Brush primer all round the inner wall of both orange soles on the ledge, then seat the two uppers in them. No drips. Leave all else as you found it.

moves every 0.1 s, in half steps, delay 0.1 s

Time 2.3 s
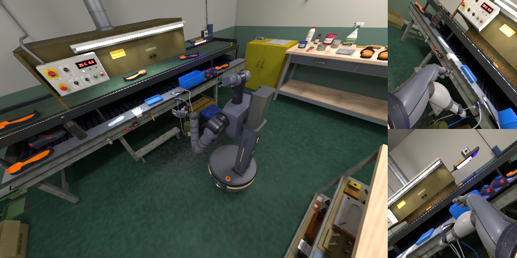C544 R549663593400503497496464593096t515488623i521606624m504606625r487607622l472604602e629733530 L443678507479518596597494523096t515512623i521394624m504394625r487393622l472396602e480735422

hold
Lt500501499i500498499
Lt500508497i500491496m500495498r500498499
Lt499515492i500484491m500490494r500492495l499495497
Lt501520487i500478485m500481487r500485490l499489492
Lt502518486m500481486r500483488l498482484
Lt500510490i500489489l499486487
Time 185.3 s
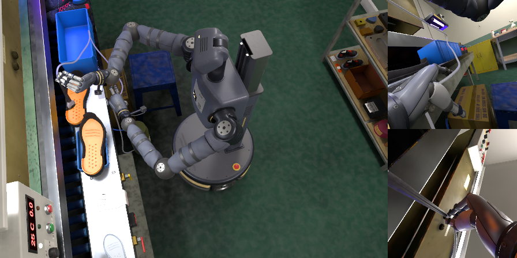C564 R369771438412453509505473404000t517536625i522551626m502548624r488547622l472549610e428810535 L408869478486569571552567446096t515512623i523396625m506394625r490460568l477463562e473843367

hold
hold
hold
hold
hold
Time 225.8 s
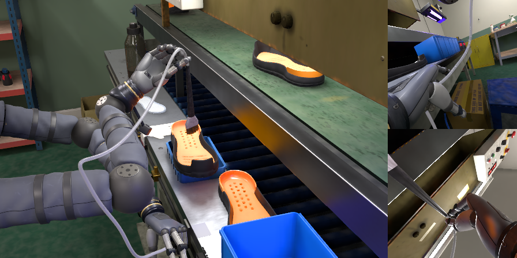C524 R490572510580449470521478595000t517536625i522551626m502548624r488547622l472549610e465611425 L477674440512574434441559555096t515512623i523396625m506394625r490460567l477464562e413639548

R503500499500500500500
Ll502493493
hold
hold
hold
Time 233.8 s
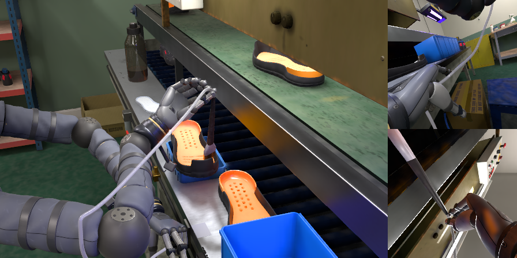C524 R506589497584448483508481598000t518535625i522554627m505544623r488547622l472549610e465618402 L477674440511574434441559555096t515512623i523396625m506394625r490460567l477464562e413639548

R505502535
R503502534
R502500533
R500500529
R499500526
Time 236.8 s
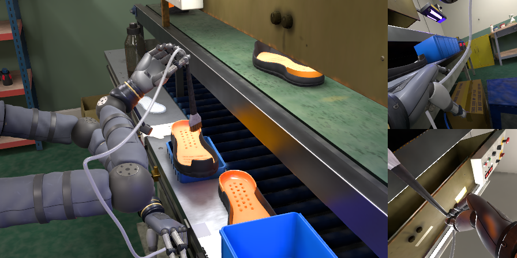C524 R490572513581446475517481597000t518535625i522552626m504546624r488547622l472549610e465610425 L477674440511574434441559555096t515512623i523396625m506394625r490460567l476464562e413639548

hold
Ll502493493
hold
hold
hold
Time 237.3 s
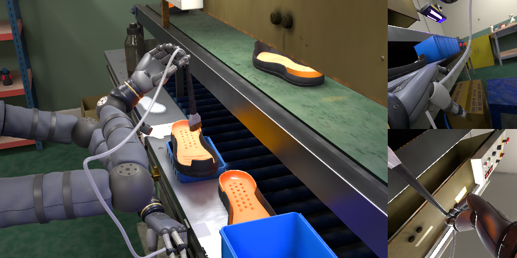C524 R490572513581446475517481597000t518535625i522552626m504546624r488547622l472549610e465610425 L477674440511574434441559555096t515512623i523396625m506394625r490460567l476464562e413639548

hold
hold
hold
hold
Ll502494493
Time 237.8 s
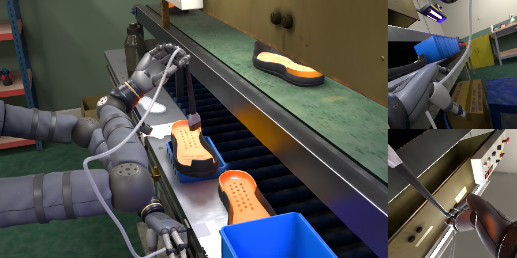C524 R490572513581446475517481597000t518535625i522552626m504546624r488547622l472549610e465610425 L477674440511574434441559556096t515512623i523396625m506394625r490460567l476464562e413639548

hold
hold
hold
hold
hold
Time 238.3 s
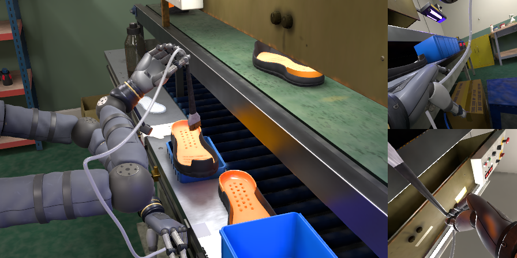C524 R490572513581446475517481597000t518535625i522552626m504546624r488547622l472549610e465610425 L477674440511574434441559555096t515512623i523396625m506394625r490460567l476464562e413639548

hold
hold
hold
Lr498495492
hold
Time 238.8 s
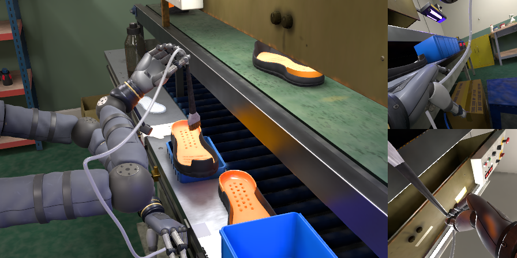C524 R490572513581446475517481597000t518535625i522552626m504546624r488547622l472549610e465610425 L477674440511574434441559555096t515512623i523396625m506394625r490460567l476464562e413639548

hold
hold
hold
hold
hold
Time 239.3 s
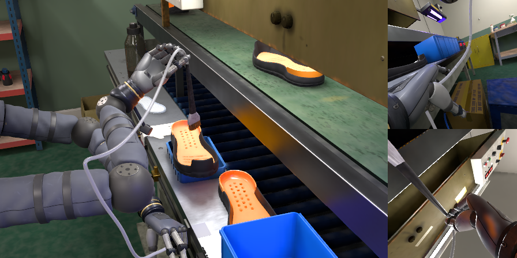C524 R490572513581446475517481597000t518535625i522552626m504546624r488547622l472549610e465610425 L477674440511574434441559555096t515512623i523396625m506394625r490460567l476464562e413639548

hold
hold
Lr499495492
hold
hold
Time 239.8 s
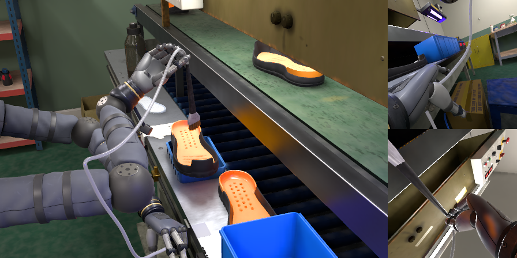C524 R490572513581446475517481597000t518535625i522552626m504546624r488547622l472549610e465610425 L477674440511574434441559555096t515512623i523396625m506394625r490460567l476464562e413639548

hold
hold
hold
hold
hold
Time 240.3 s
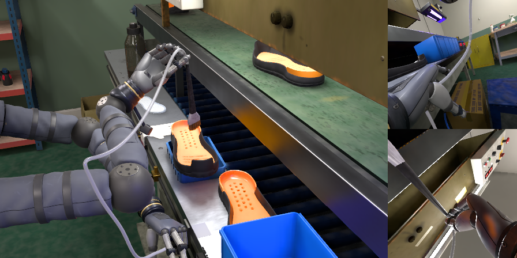C524 R490572513581446475517481597000t518535625i522552626m504546624r488547622l472549610e465610425 L477674440511574434441559555096t515512623i523396625m506394625r490460567l476464562e413639548

hold
hold
hold
hold
hold
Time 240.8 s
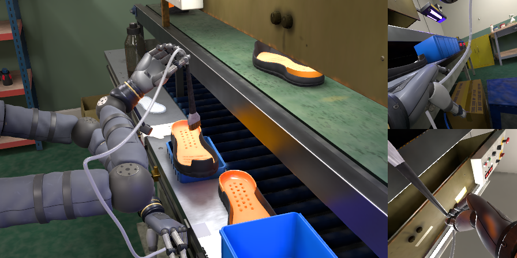C524 R490572513581446475517481597000t518535625i522552626m504546624r488547622l472549610e465610425 L477674440511574434441559555096t515512623i523396625m506394625r490460567l476464562e413639548

hold
hold
hold
R500504514499498502500
R497508532497494501500
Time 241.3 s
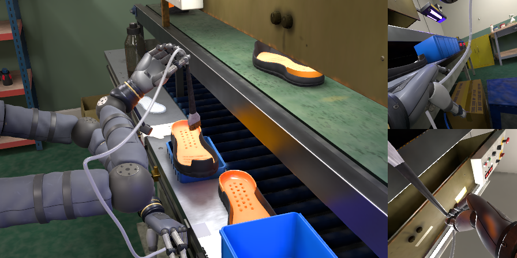C524 R490572513581446475517481597000t518535625i522552626m504546624r488547622l472549610e465610425 L477674440511574434441559555096t515512623i523396625m506394625r490460567l476464562e413639548

R494512547494490501500
R493516556493490503500
R493516560493488503500e490498539
R493516560493488503500e490496536
R491514559493488503500e488496538 Ll502494492
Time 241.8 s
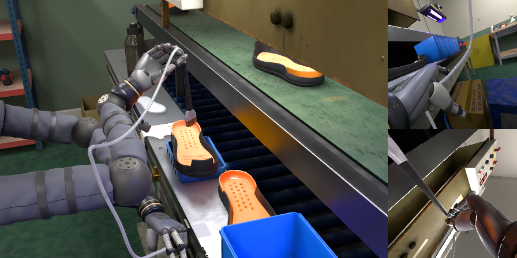C524 R487576528583447485508486599000t518535625i522552626m504546624r488547622l472549610e463610435 L477674440511574434441559555096t515512623i523396625m506394625r490460567l476464562e413639548

R492514558493488503500e489496534
R495512550494488501500
R497508539496490502500
R501506520
R501502506
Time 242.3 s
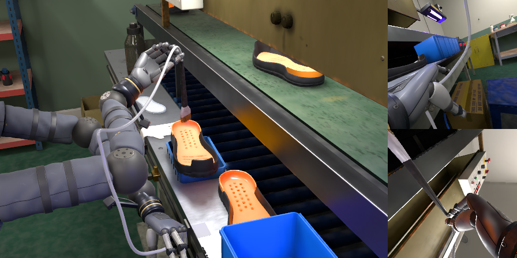C524 R485579541585447495500490599000t518535625i522552626m504546624r488547622l472549610e461610442 L477674440511574434441559555096t515512623i523396625m506394625r490460567l476464562e413639548

hold
hold
Ll502493493
hold
hold
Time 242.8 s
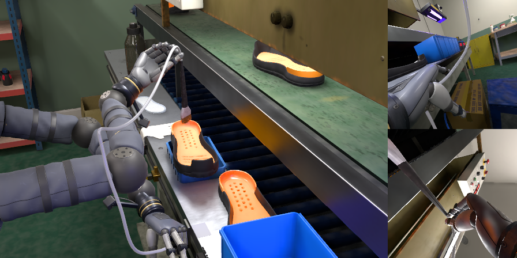C524 R485579542585448496499490600000t518535625i522552626m504546624r488547622l472549610e460610442 L477674440511574434441559555096t515512623i523396625m506394625r490460567l476464562e413639548

Lr498495492
hold
hold
hold
hold
